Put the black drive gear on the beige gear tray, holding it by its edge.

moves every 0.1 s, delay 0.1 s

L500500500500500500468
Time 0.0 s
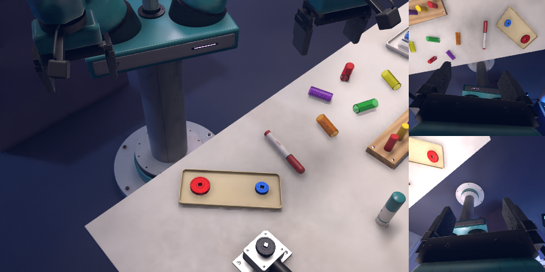C550 R447610374501600499405500468094 L555606393500600501405501468094

L498502496
L496504488499501500500
L492508478498501500500
L488513469497501499500
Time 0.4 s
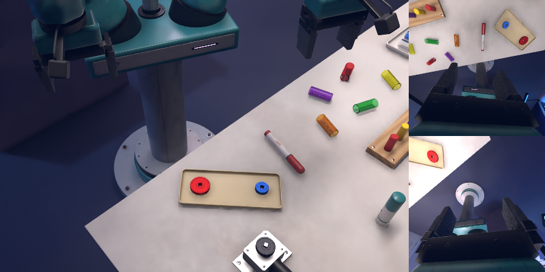C550 R447610374501600499405500468094 L554607390500600500405500468067

L484517461497502499500
L482520456496503499500
L483523455496503499500
L483525456496502499500
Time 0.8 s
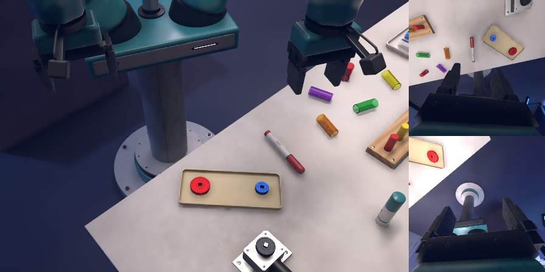C550 R447610374500600499405500468094 L547615372502600495404500472062

L483527456495502499500
L483527456495502499500
L483529456495503499500
L483530457495503499500
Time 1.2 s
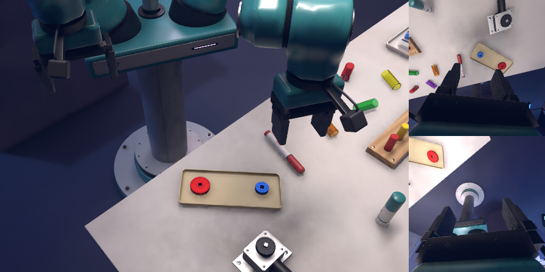C550 R447610374500600499405500468094 L540627353503599489403500475062

L484531458495502499500
L485532460496502499500
L486534462496503499500
L487535465495503499500
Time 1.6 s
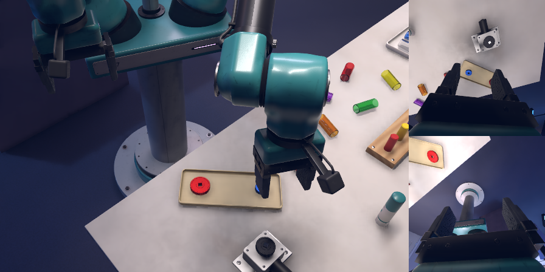C550 R447610374500600499405500468094 L533641336504599483402500478062

L490530471496502499500
L492527477497501499500
L495520485
L497513491
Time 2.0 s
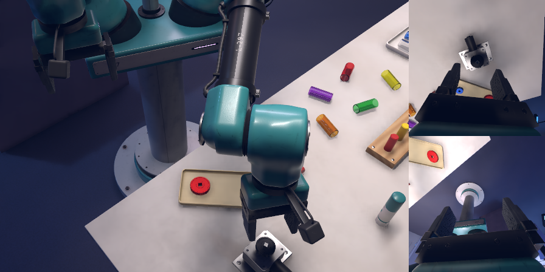C550 R447610374500600499405500468094 L528653324504598479402500481062

L498508495499500500500
L499505497
hold
L500501499
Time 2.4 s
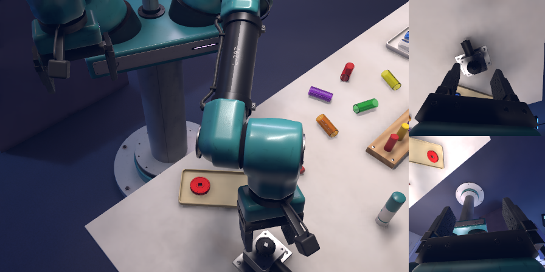C550 R447610374501600499405500468094 L528657322504597478402500481062

hold
hold
hold
L500501500
L502506498
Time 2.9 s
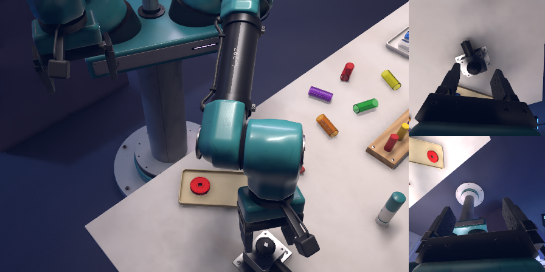C550 R447610374501600499405500468094 L528657322504597478402500481062

L503512497
L503516497
L502516497
L502514498
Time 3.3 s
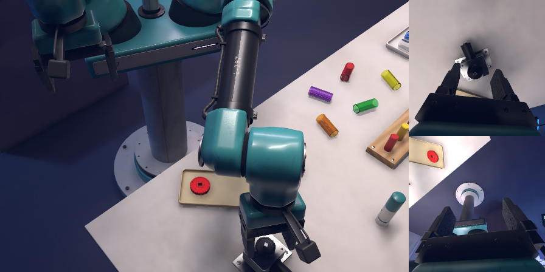C550 R447610374501600499405500468094 L529661321504597478402500481062

L501510499
L500507500
L500505500
hold
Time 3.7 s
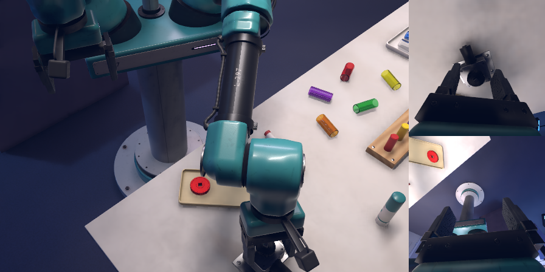C550 R447610374501600499405500468094 L529666321504597478402500481062

hold
hold
L500500500500500500460
L500500500500500500460
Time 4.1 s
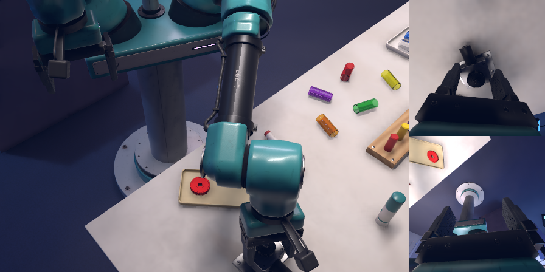C550 R447610374501600499405500468094 L529667321504597478402500481062

L500500500500500500460
L500500500500500500460
L500500500500500500460
L500500500500500500464
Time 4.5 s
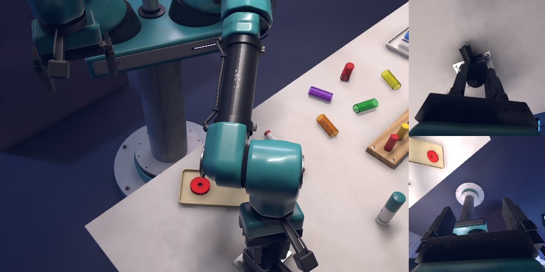C550 R447610374501600499405500468094 L529667320504597478402500481035

L500500500
hold
L500498500
L500495500
L500492500
L500489500
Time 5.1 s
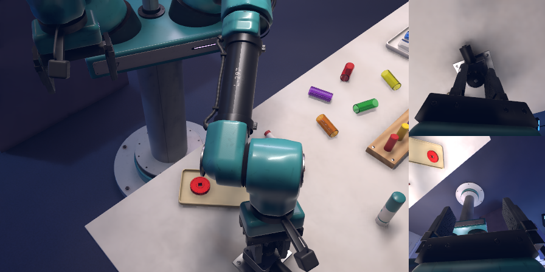C550 R447610374501600499405500468094 L529665320504597478402500481035

L499487505
L496487513
L492488523
L489492534
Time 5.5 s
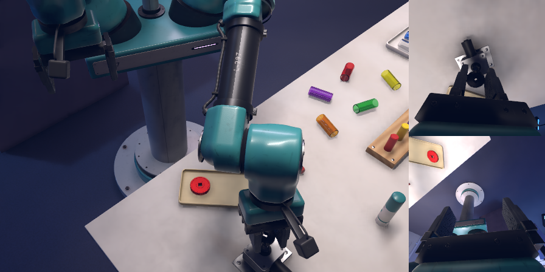C550 R447610374501600499405500468094 L528660324504597478402500481035

L487498543
L485503550
L484508551
L485515550
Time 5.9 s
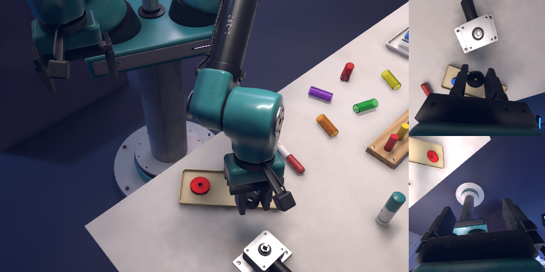C550 R447610374501600499405500468094 L522660343505597477402500481035

L487521543
L491523531
L494522520
L497518511
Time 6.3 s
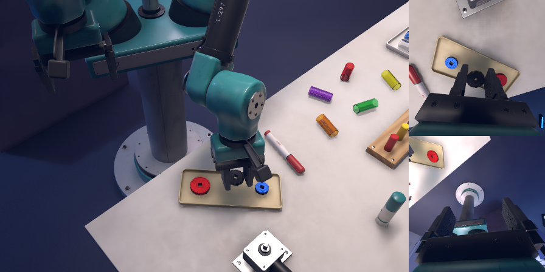C550 R447610374501600499405500468094 L517668359505597477402500481035

L498513504
L499509501
L500505500
hold
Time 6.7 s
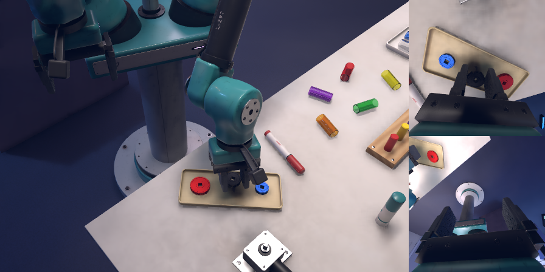C550 R447610374501600499405500468094 L516673361504597478402500481035

hold
hold
L500504500
L500508500
L500508500
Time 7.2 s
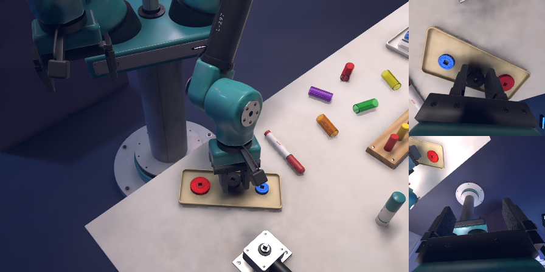C550 R447610374501600499405500468094 L516675361504597478402500481035

L500506500
L500505500
L501503500
hold
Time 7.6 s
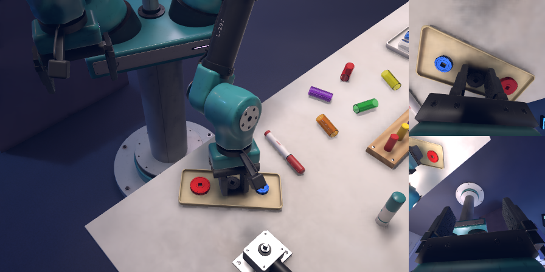C550 R447610374501600499405500468094 L516677361504597478402500481035

L500500500
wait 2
L500501500500500500522
hold
L500500500
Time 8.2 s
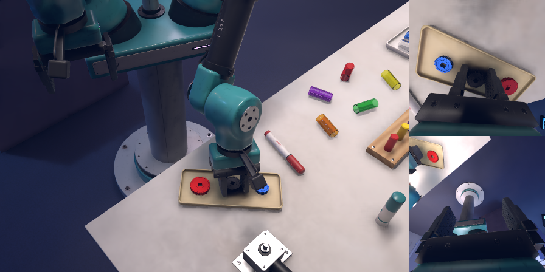C550 R447610374501600499405500468094 L516678361504597478402500481041

hold
hold
hold
L500497500
L500491500
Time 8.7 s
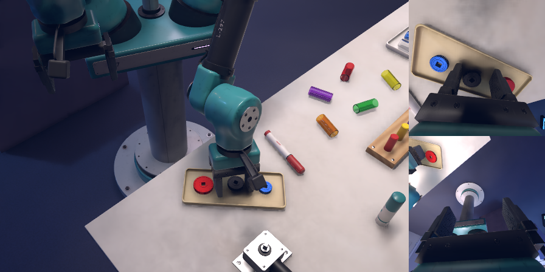C550 R447610374501600499405500468094 L516677361504597478402500481057

L500482501
L500475503
L500468507
L499463511
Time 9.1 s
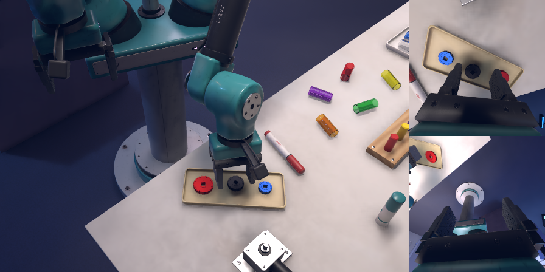C550 R447610374501600499405500468094 L516667363504597477402500481057

L499463514
L499468516
L500475515
L500483512
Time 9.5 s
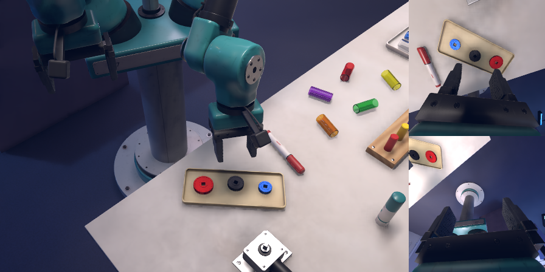C550 R447610374501600499405500468094 L516653369504597477402500481057

L500490509
hold
hold
hold
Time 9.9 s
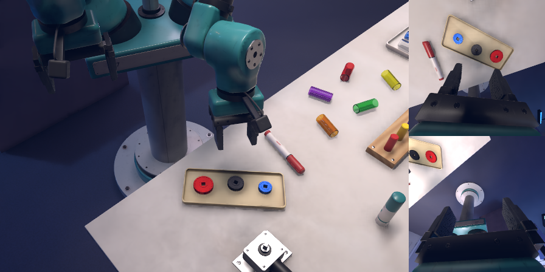C550 R447610374501600499405500468094 L516650371504597478402500481057

hold
hold
hold
hold
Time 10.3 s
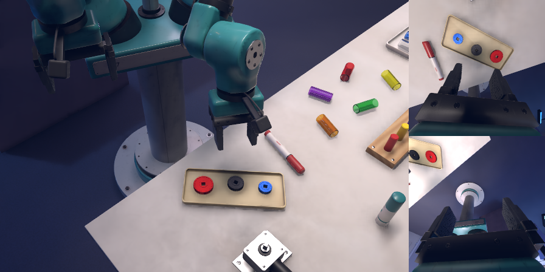C550 R447610374501600499405500468094 L516650371504597478402500481057

hold
hold
hold
hold
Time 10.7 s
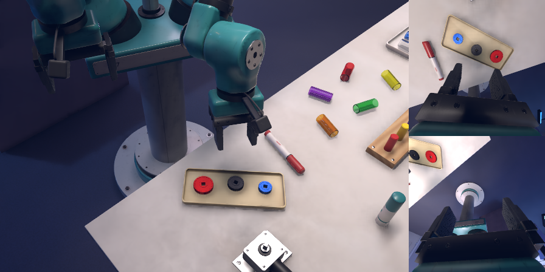C550 R447610374501600499405500468094 L516650371504597478402500481057

done
